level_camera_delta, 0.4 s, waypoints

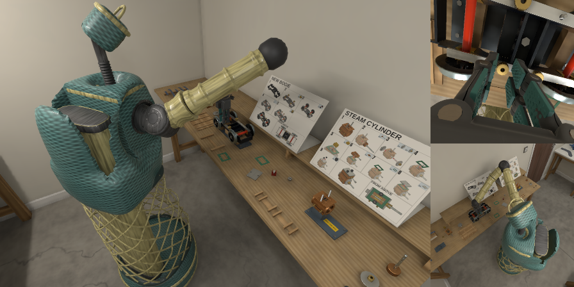R 31 760 1272, 1 100 -1, 46 -1 -89, 24. Base. Camera 883, -2 60 80, 100 4 0

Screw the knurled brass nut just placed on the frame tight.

R500504500499419501500 B500500500
